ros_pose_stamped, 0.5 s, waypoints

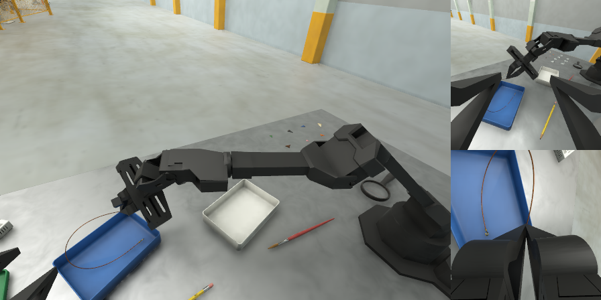R 405 133 94, 42 45 -79, 82 19 54, 0. L 242 242 232, 61 -77 -20, -77 -63 8, 66. Camera 28 114 511, 68 -42 -60, -50 -87 5
right_pose: {position: {x: 0.4053, y: 0.1331, z: 0.0935}, orientation: {x: 0.548, y: 0.771, z: 0.322, w: 0.044}}
right_gripper: {position: 0.0000}
left_pose: {position: {x: 0.2418, y: 0.2425, z: 0.2319}, orientation: {x: 0.710, y: -0.309, z: 0.557, w: 0.299}}
left_gripper: {position: 0.0660}

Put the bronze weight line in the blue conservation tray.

right_pose: {position: {x: 0.4142, y: 0.1514, z: 0.0283}, orientation: {x: 0.470, y: 0.809, z: 0.331, w: 0.125}}
left_pose: {position: {x: 0.2419, y: 0.2425, z: 0.2320}, orientation: {x: 0.710, y: -0.310, z: 0.557, w: 0.298}}
